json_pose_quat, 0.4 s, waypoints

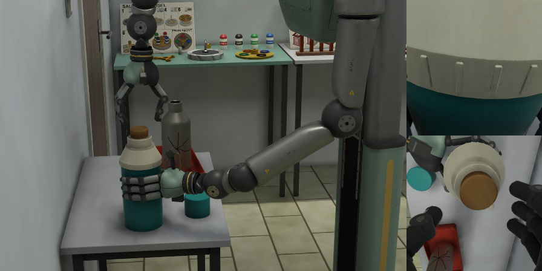R 561 2 304, 6 4 -100, 100 -6 6, 75, tips 0 -45 145, 23 45 146, 0 49 147, -23 45 146. L 580 3 125, 80 -60 -9, -60 -80 0, 92, tips 0 56 145, 23 -54 147, 0 -54 146, -23 -55 146. Base. Camera 838 1660 801, -25 -92 -31, -96 26 -2
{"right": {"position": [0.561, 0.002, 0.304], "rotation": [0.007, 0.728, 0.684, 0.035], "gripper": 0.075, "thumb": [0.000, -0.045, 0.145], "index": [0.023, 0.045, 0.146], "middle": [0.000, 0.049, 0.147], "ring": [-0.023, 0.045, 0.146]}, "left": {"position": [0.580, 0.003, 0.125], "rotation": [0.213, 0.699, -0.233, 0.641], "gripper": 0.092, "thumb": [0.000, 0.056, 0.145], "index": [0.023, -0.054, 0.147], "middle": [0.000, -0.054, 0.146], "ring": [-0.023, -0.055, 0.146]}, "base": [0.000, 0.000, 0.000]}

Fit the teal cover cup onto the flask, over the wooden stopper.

{"right": {"position": [0.515, -0.055, 0.276], "rotation": [-0.039, 0.765, 0.625, 0.147], "gripper": 0.097, "thumb": [0.000, -0.057, 0.145], "index": [0.023, 0.055, 0.146], "middle": [0.000, 0.057, 0.147], "ring": [-0.023, 0.055, 0.146]}, "left": {"position": [0.580, 0.001, 0.125], "rotation": [0.213, 0.701, -0.233, 0.640], "gripper": 0.077, "thumb": [0.000, 0.024, 0.144], "index": [0.023, -0.038, 0.148], "middle": [0.000, -0.036, 0.147], "ring": [-0.023, -0.036, 0.147]}}
